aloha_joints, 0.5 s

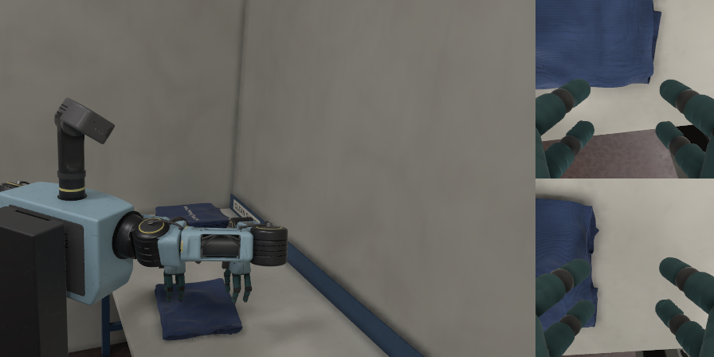R joints 106 72 -119 116 -92 76 -1, 413 -309 986, 0 0 -100, -71 -70 0, 49, tips 18 -32 131, 19 33 131, -19 33 131, -19 -33 131. L joints 65 -2 -84 87 65 -95 127, 366 -106 950, 0 0 -100, -76 -65 0, 49, tips 19 33 131, 19 -33 131, -19 -33 131, -19 33 131. Torso joints 780. Base. Camera -802 -867 1750, 89 36 -27, 39 -92 9
[1.138, -0.035, -1.465, 1.518, 1.128, -1.652, 2.219, 0.44, 0.019, 0.033, 0.131, 0.019, -0.033, 0.131, -0.019, -0.033, 0.131, -0.019, 0.033, 0.131, 1.846, 1.256, -2.073, 2.033, -1.601, 1.321, -0.020, 0.44, 0.018, -0.032, 0.131, 0.019, 0.033, 0.131, -0.019, 0.033, 0.131, -0.019, -0.033, 0.131, 0.780, 0.000, 0.000, 0.000]

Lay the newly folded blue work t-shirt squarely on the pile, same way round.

[1.102, -0.071, -1.527, 1.462, 1.066, -1.617, 2.231, 0.67, 0.019, 0.046, 0.131, 0.019, -0.046, 0.131, -0.019, -0.046, 0.131, -0.019, 0.046, 0.131, 1.733, 1.148, -2.090, 1.917, -1.638, 1.165, 0.007, 0.61, 0.018, -0.042, 0.131, 0.019, 0.042, 0.131, -0.019, 0.042, 0.131, -0.019, -0.042, 0.131, 0.780, 0.000, 0.000, 0.000]
